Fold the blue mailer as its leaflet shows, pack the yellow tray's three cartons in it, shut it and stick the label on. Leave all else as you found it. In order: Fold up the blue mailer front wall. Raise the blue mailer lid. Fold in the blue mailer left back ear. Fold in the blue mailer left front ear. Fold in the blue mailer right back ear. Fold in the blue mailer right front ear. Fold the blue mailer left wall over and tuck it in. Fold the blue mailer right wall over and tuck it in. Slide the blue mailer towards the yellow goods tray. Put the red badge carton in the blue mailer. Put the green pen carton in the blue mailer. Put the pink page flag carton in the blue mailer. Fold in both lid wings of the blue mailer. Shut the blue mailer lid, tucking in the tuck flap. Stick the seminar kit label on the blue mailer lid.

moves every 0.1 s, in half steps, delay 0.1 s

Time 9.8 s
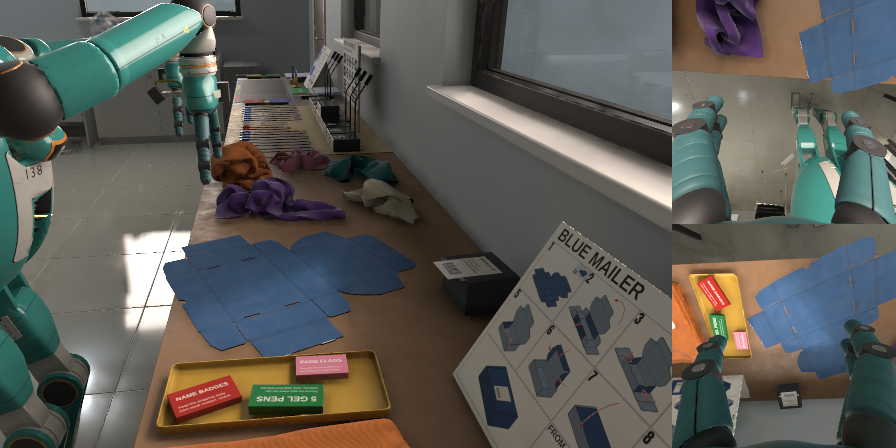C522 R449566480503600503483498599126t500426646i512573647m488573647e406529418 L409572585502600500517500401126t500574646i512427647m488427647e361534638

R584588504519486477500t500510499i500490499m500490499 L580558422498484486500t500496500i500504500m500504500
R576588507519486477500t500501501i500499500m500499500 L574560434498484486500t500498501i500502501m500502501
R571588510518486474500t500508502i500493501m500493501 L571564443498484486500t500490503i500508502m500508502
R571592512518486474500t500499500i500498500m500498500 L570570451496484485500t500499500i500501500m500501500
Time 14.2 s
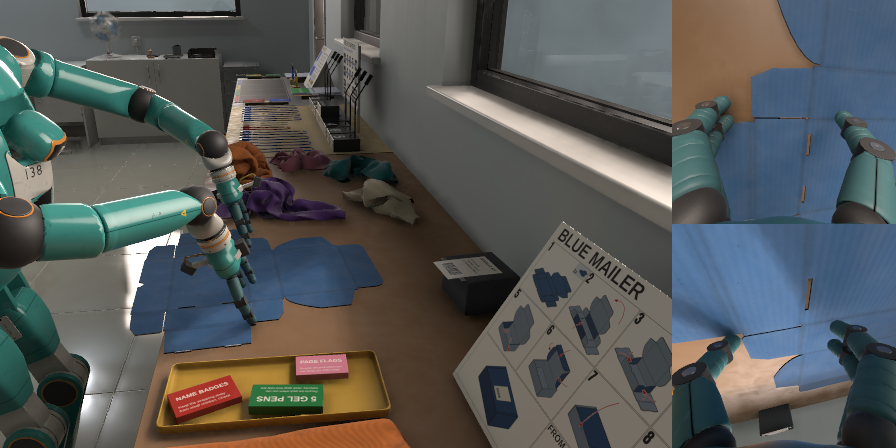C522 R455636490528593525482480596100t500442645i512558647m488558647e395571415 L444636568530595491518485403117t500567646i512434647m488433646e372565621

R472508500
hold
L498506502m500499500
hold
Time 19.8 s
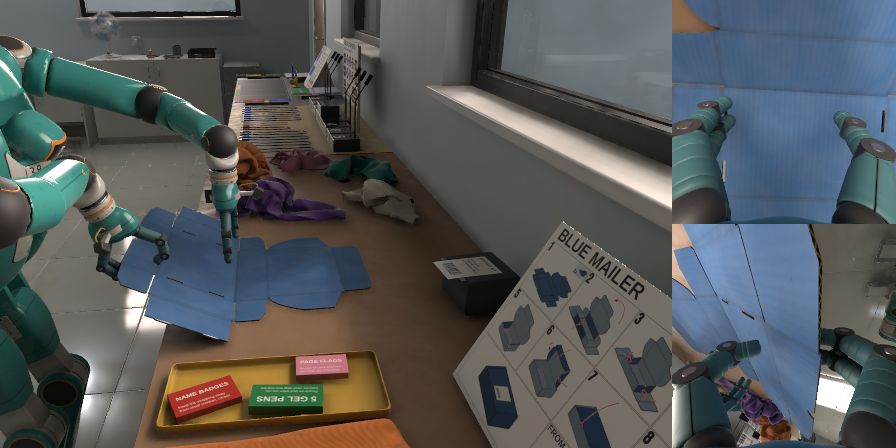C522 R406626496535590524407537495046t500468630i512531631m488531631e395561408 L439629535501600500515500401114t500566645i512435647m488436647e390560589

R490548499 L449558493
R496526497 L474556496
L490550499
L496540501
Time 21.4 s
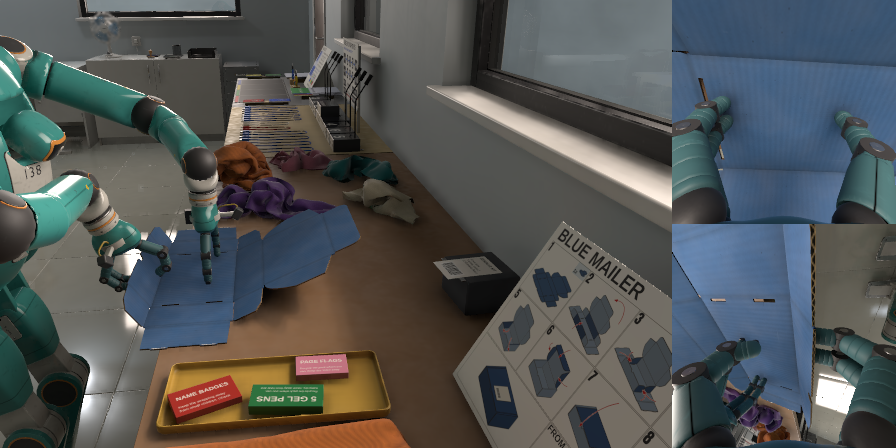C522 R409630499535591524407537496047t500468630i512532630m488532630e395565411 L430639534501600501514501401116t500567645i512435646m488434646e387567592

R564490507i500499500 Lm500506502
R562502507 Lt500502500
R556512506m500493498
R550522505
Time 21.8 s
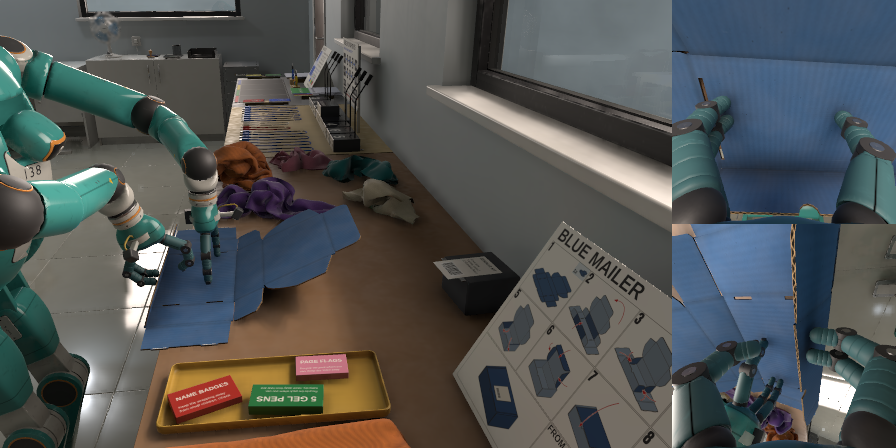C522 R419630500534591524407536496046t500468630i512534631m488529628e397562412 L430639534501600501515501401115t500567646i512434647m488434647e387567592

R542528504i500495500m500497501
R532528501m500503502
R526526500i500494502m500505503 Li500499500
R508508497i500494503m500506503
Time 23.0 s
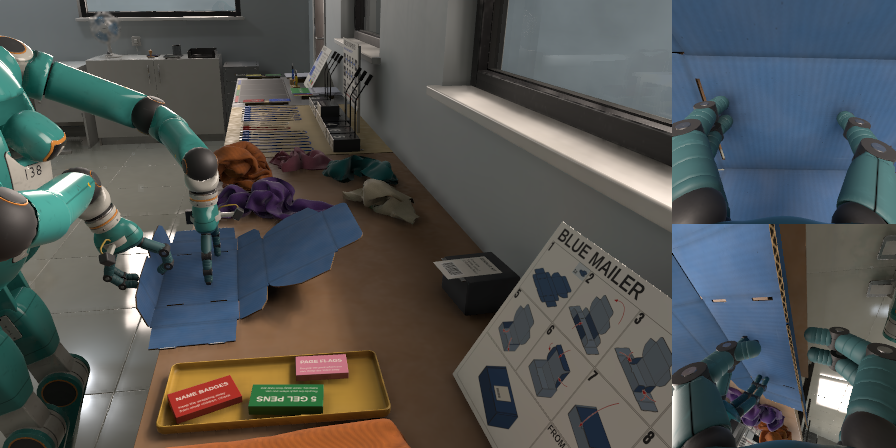C522 R407630499535591524407537496045t500468630i512529631m488532631e395566411 L430639534501600501515501401119t500569645i512432646m488433646e387567592

Ri500502499 Lt500496502
R502502500
Li500504501
R502502500 Lt500497501i500503501m500507502
R504504501 Lt500495501i500504501m500505501
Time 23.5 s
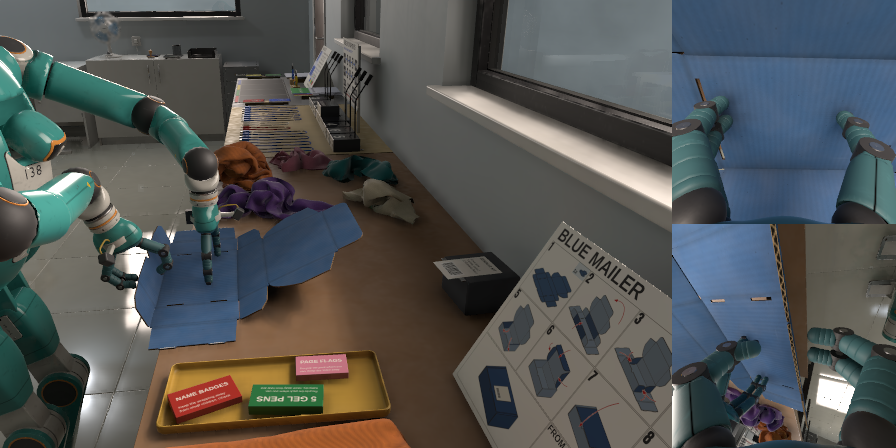C522 R407631499535591524407537496046t500468630i512531631m488532631e395566411 L430639534501600501515501401119t500569645i512432646m488433646e387567592

Lt500491502i500507502m500507502
hold
Lt500492502i500507502m500507502
Lt500493502m500506502
R501492496499500506500 Li500506502
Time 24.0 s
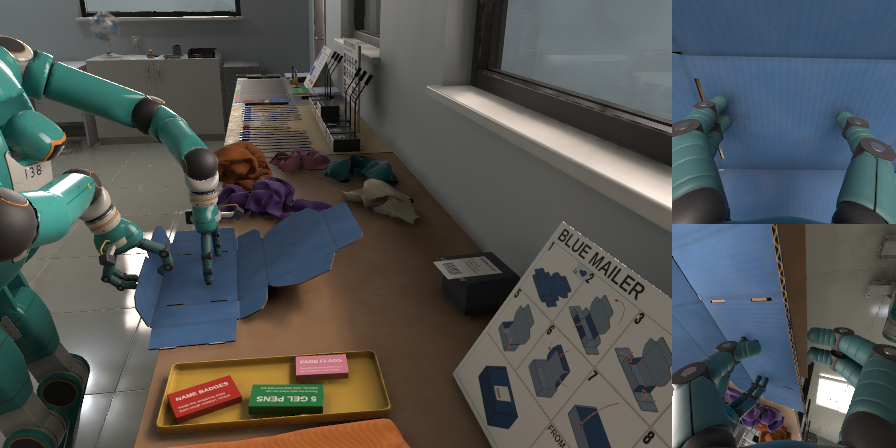C522 R407631499535591524407537496046t500468630i512531631m488532631e395566411 L430639534501600501515501401119t500568645i512432646m488432646e387567592

R500472488497500518500
R502452484494500527500 Lt500494502
R506436485493500535500
R519434480493500537500
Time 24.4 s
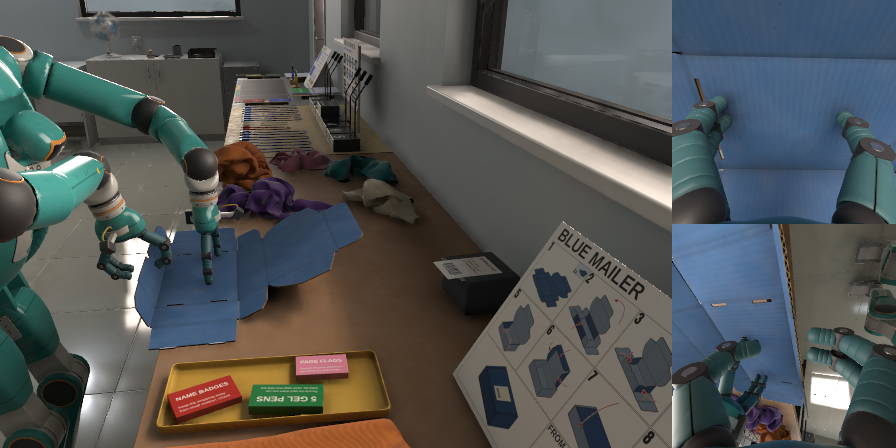C522 R407623496521595521403522495046t500468630i512531631m488532631e397559409 L430639534501600501515500401119t500568645i512432646m488432646e387567592

R545446470496500528500
R564464461501504518500 Lt500492502i500507502m500507502
R569482455514514512500
R569492453527524508500
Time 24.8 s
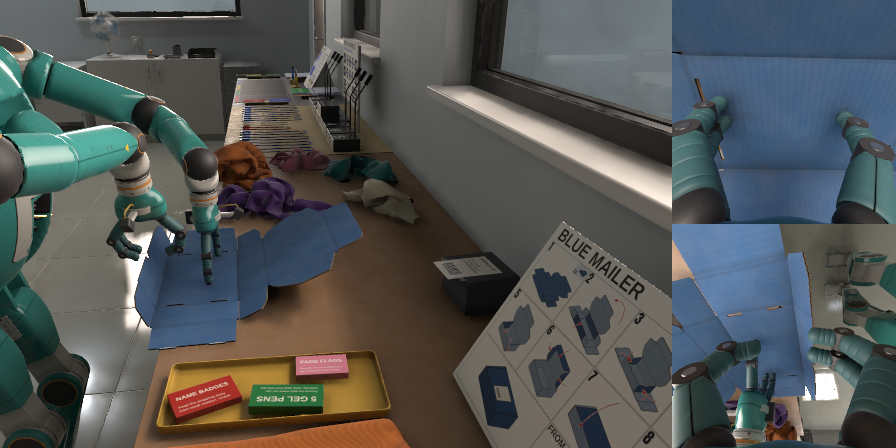C522 R418612488503597523400503500046t500468630i512531631m488532631e395545402 L430639534501600501515500401119t500568645i512432646m488432646e387567592

R568496451533530507500
R561498454532530504500
R550500463528526504500
R536502473520520503500
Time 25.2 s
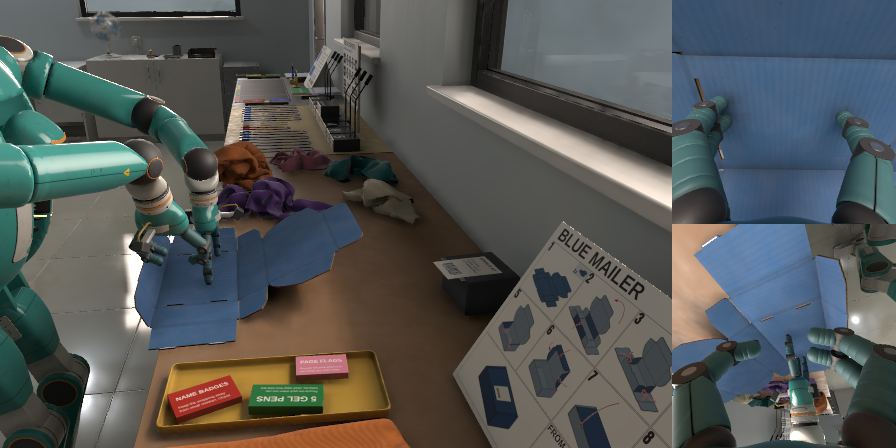C522 R430611479506590543402497519046t500468630i512531631m488532631e387544394 L430639534501600501515500401119t500568645i512432646m488432646e387567592

R520502487
R507502497502502500500
hold
hold
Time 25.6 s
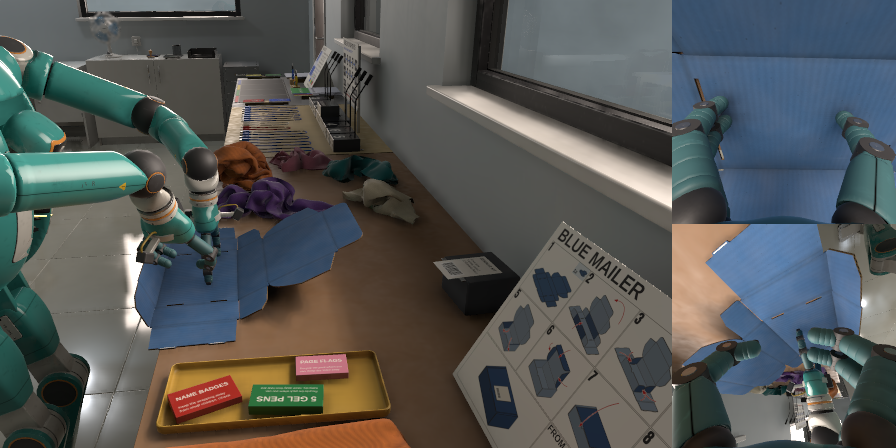C522 R434611476508587548403494525046t500468630i512531631m488532631e384545391 L430639534501600501515500401119t500568645i512432646m488432646e387567592

hold
R506502501500502498500
R516504502502508498500
R530504502503514496500
R542504502505520493500
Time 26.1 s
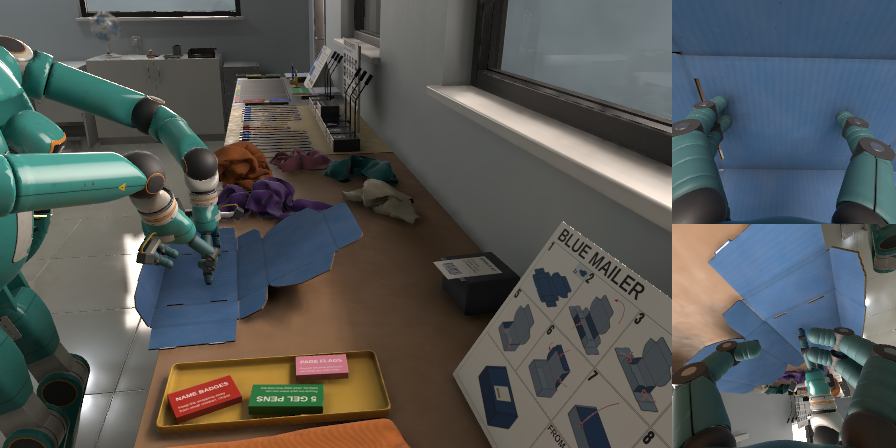C522 R435611477510587549404495528046t500468630i512531631m488532631e384545391 L430639534501600501515500401119t500568645i512432646m488432646e387567592

R552504503507526491500
R562504503512532490500e507506507
R568502502514534488500e507504507
R574498502518536486500e507510507
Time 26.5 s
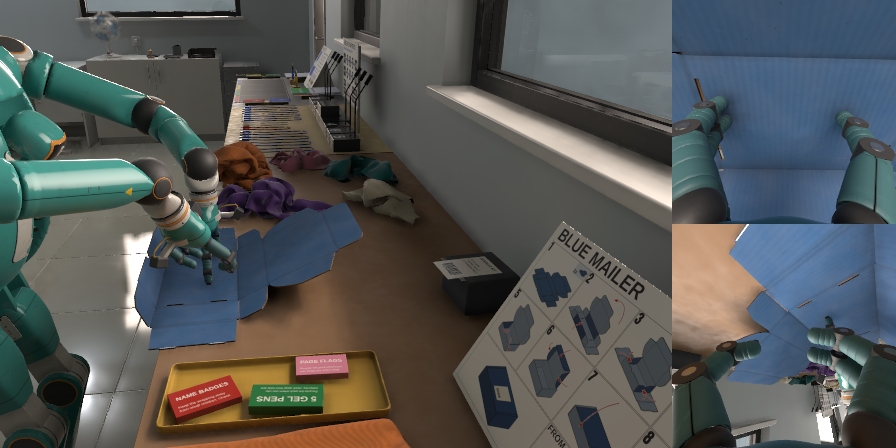C522 R447612477525583550411499546046t500468630i512531631m488532631e385547392 L430639534501600501515500401119t500568645i512432646m488432646e387567592

R578494503522536485500e505516509
R578492503527536484500e507518509
R578486505531534484500e507516509
R570486508536530485500e507520511
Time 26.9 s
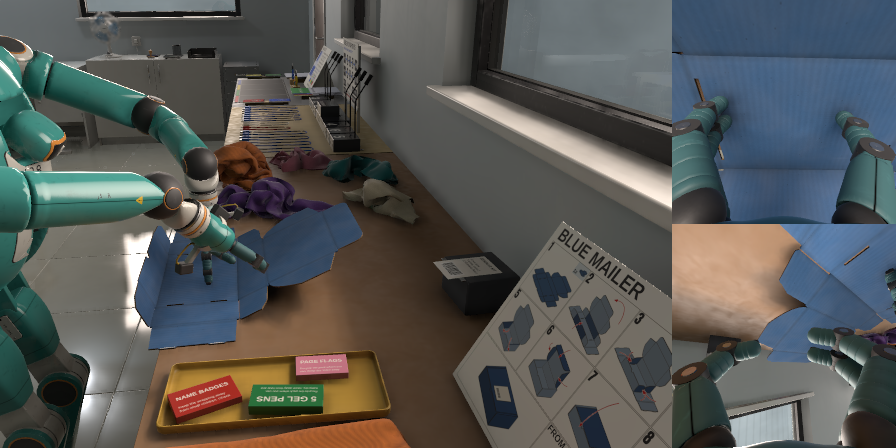C522 R466610478550568554429497570046t500468630i512531631m488532631e387550394 L430639534501600501515500401119t500568645i512432646m488432646e387568592

R565476509540526486500e505518511
R553478514540518490500e504522513
R540482516542512492500e504524513
R530484516541506494500e505522511
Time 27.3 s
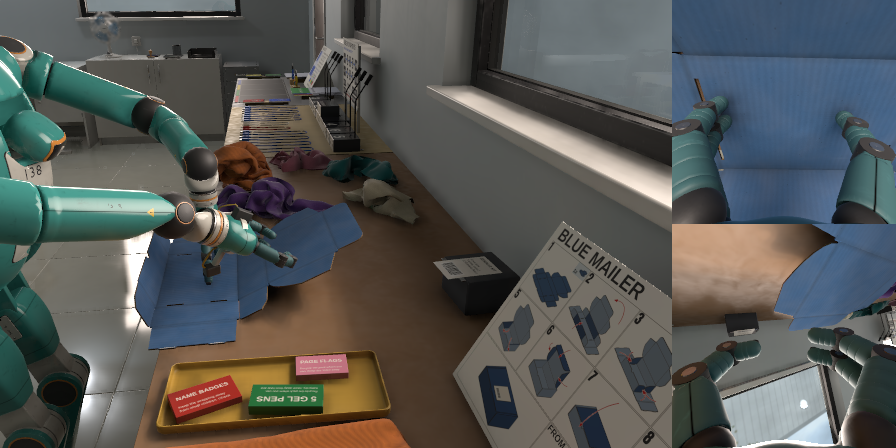C522 R478605480564548560440482578046t500468630i512531631m488532631e388553397 L430639534501600501515500401119t500568645i512432646m488432646e387567592

R518486515536500499500
R507490511530496502500e499518506
R499494508525492506500e497516504
R493502507521488509500e499512504
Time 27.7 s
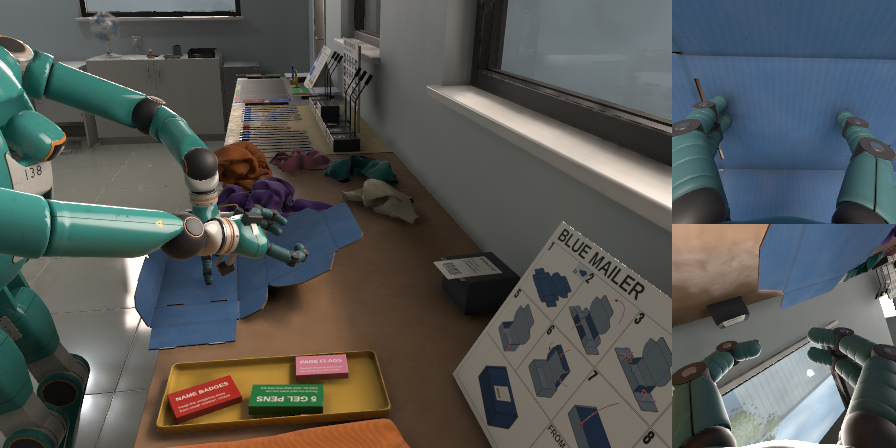C522 R482600484564528571440461570046t500468630i512531631m488532631e389557399 L430639534501600501515500401119t500568645i512432646m488432646e387567592

R489510507516486512500e499508504
R483516506514486516500e499508504
R479522503510486518500e500508502
R478526501505486519500e500506502
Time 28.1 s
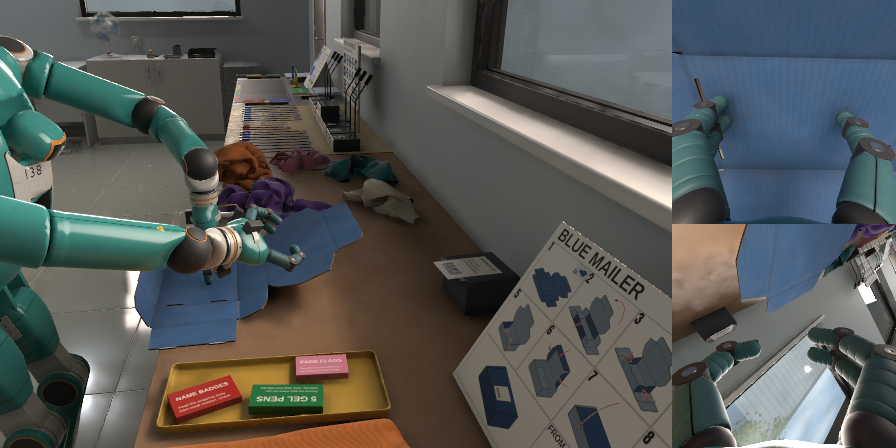C522 R478602485554524581438447557046t500468630i512531631m488532631e389559399 L430639534501600501515500401119t500568645i512432646m488432646e387567592

R478530499503488521500e500506502
R478530497499488520500e500504502
R478532495497490520500e500504502
R482526495497492518500e500502502
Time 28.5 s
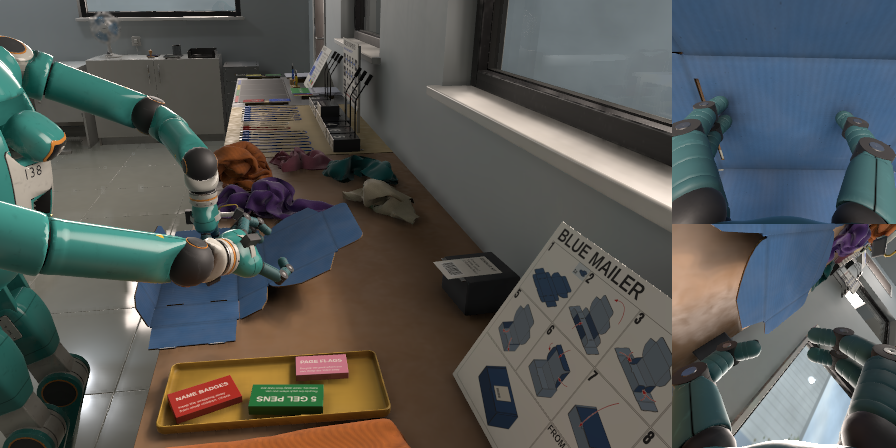C522 R472609485542531586441437551046t500468630i512531631m488532631e389560400 L430639534501600501515500401119t500568645i512432646m488432646e387567592

R486522496498494516500e502502502
R490520497496496512500e502502502
R494514497497498508500e502502500
R498508498499498506500
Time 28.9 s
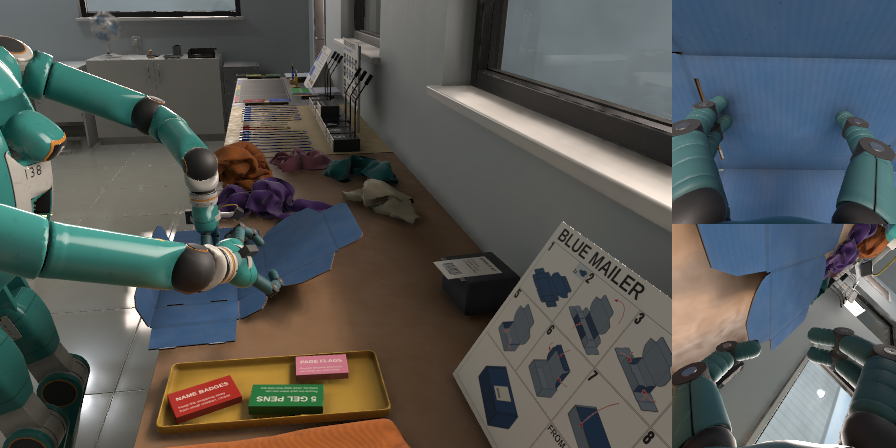C522 R469613484535536586446432550046t500468630i512531631m488532631e389561400 L430639534501600501515500401119t500568645i512432646m488432646e387567592

hold
hold
hold
R503508505t500503500i500498500m500499500 L493482505
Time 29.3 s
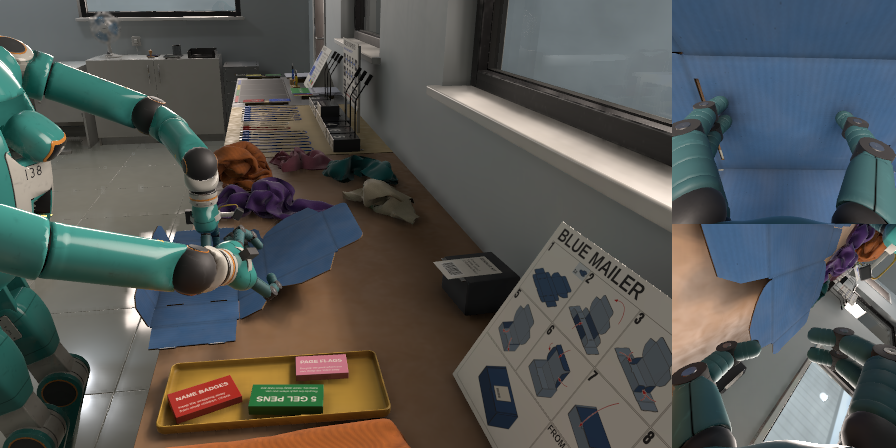C522 R469614483534537587447431550046t500468630i512531631m488532631e389561400 L430639534501600501515500401119t500568645i512432646m488432646e387567592

R507516509t500507500i500490500m500491500 L493440507500498502500
R506516513i500495500m500489500 L501434506498476500500t500503499i500498499m500498499
R505520511i500495500m500495500 L497462508498454502500m500496499
R501522506t500503500i500496500m500496500 L494488511500454502500
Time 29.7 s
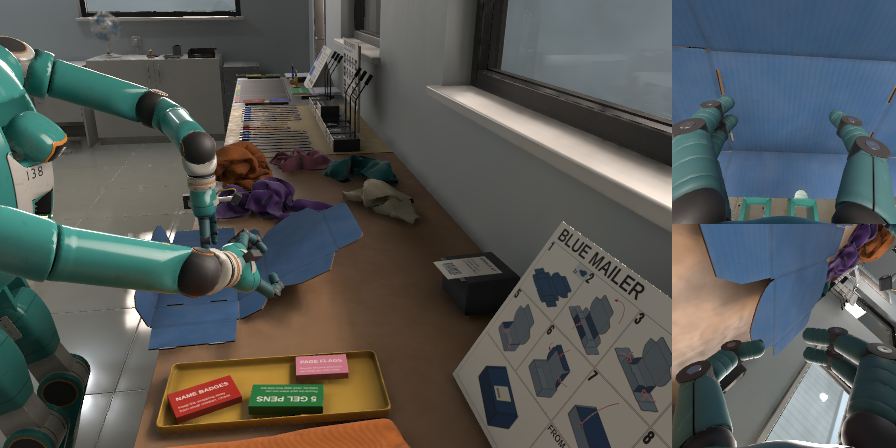C522 R470616485534537587447432550033t500474630i512525631m488524631e390563403 L429629535500600500527500404110t500564647i512436647m488437647e387563596

hold
R500506500t500502500
Rt500499499m500499499
R500502500500500500500t500499500m500499500 L500498502500494500500
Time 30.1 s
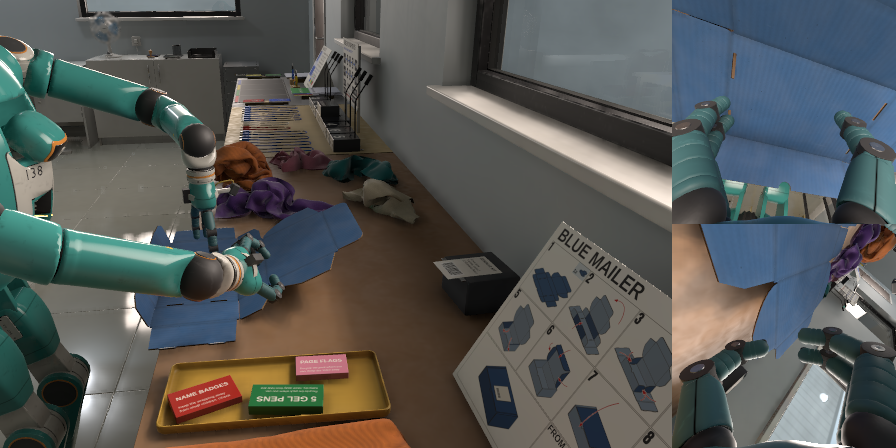C522 R470618486534537587447432550029t500476630i512521631m488522631e390564403 L429628536500600500542500409115t500567646i512434647m488434647e387563597

R502508502t500501499i500499499m500498499 L497496510500478500500
R501516506t500501500i500499500m500499500 L494496517500460500500
R503522510t500502500i500500501m500501500 L488496531500448502500
R505522509i500500501m500501500 L484492540500442502500
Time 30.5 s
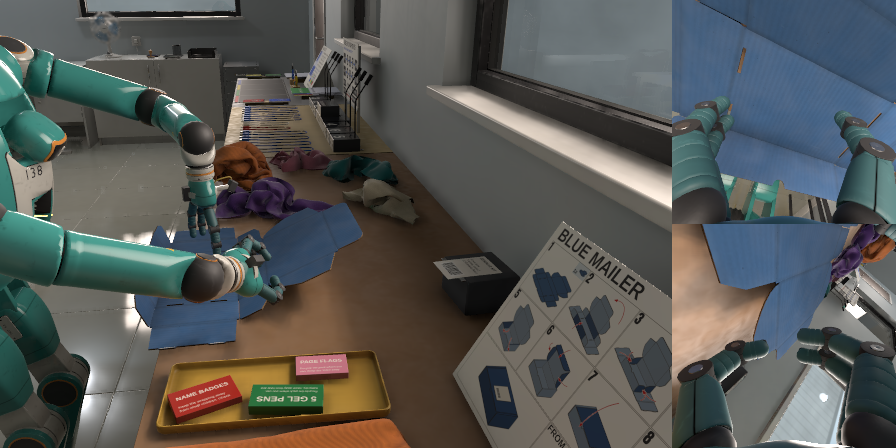C522 R470619487534537587447432550027t500476629i512521630m488520630e391565404 L428626538501600500556500417116t500567646i512434646m488434647e386563599

R505522511 L483494546500440502500
R505520511t500501500 L483496550500440502500
R503516507 L482496556500440502500
R503514505 L482498558502440500500
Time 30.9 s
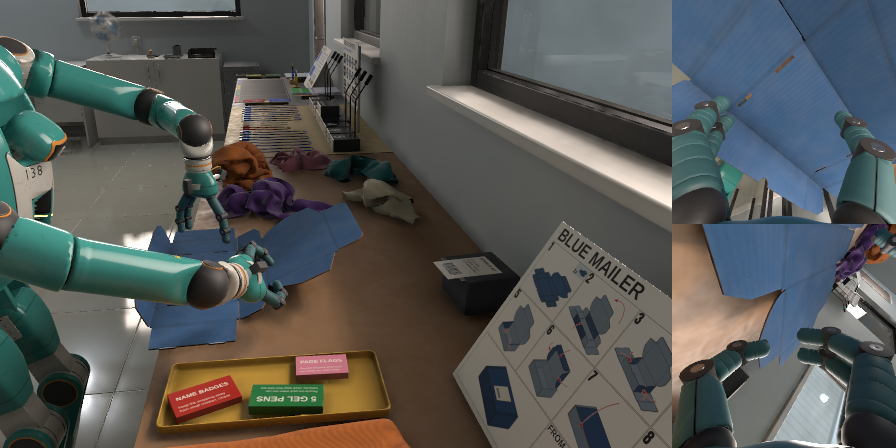C522 R472623489534537587447432550027t500477629i512521631m488521630e392568408 L424624548500600500587500451116t500567646i512434646m488434647e381565608

L481500560502438500500
L483500562500440502500
L485500563500442502500
L487510563500452502500
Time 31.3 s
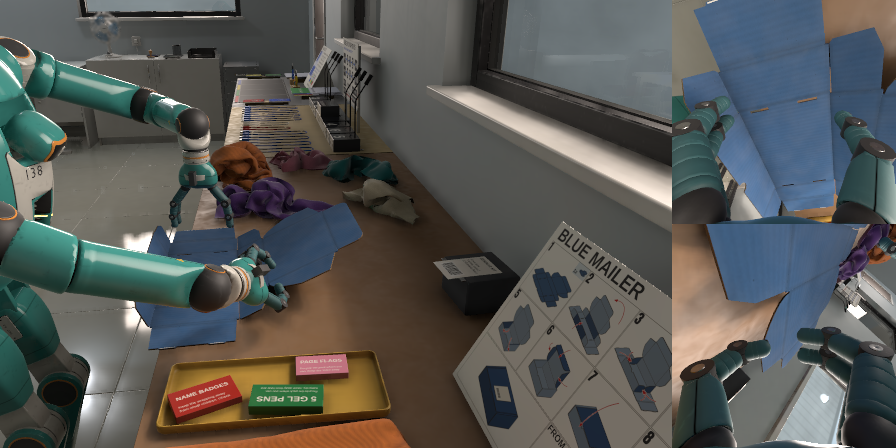C522 R472625489534537587447432550026t500478629i512521631m488521630e392569409 L420623563501600500600499501116t500567646i512434646m488434647e371566621

L488536569500474500500
L488558571
L487564563
L491558547
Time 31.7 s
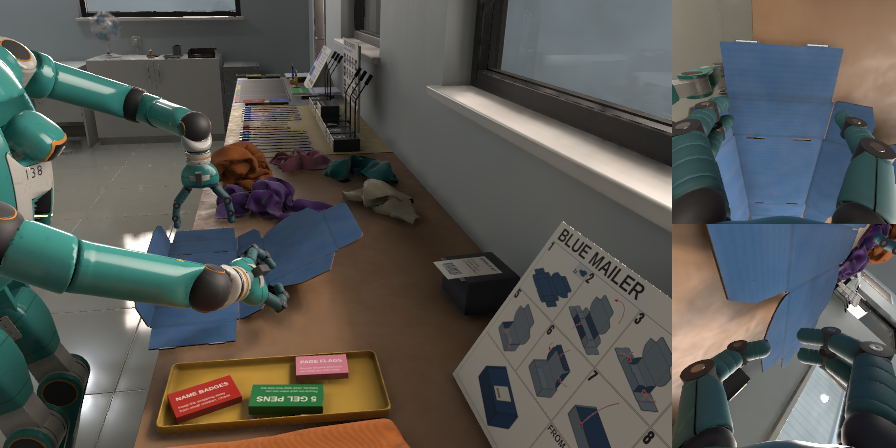C522 R472625489534537587447432550026t500478629i512521631m488521630e392569409 L417632578500600500598500518116t500567646i512434646m488434647e362568629

L494552525
L497542506
L498524498
L496524497i500503501
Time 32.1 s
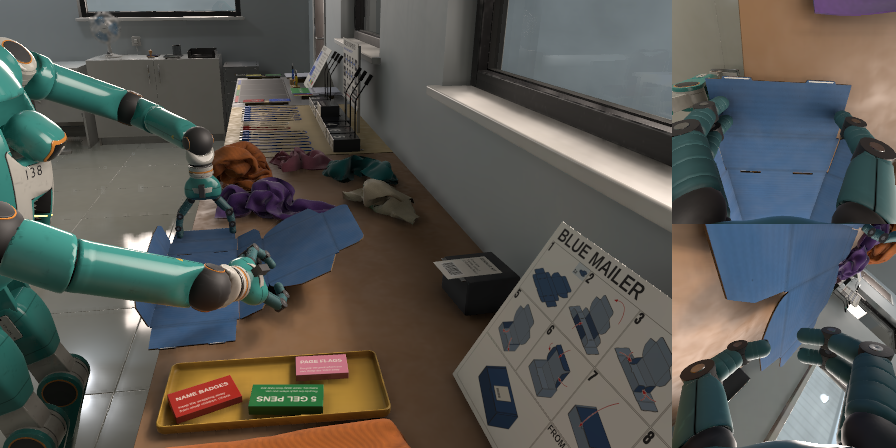C522 R472624489534537587447432550026t500478629i512521631m488521630e392569410 L417639583500600500599500517117t500566646i512432646m488432646e360569629

Lm500502501
Lt500502500m500503501
Li500504502
Li500505502
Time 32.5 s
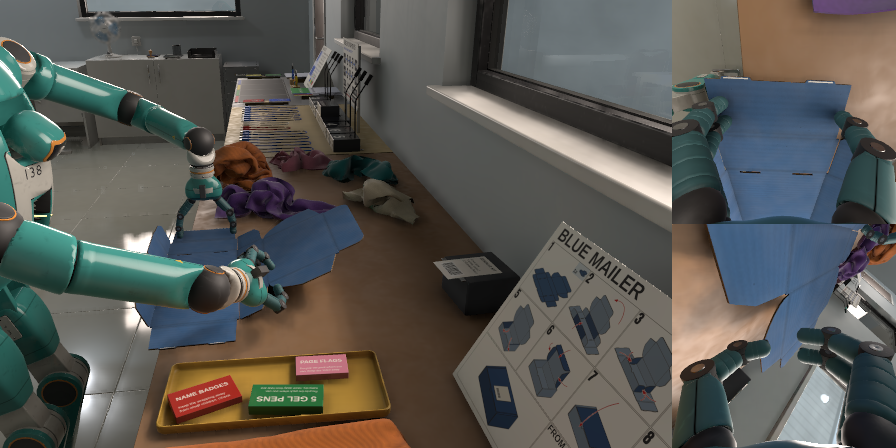C522 R472625489534537587447432550026t500478629i512521631m488521630e392570410 L417639583500600500599500517117t500567645i512432646m488433646e360570629

R504494503 Lm500504502
Li500505502
R502496500
Li500506502
Lm500504502
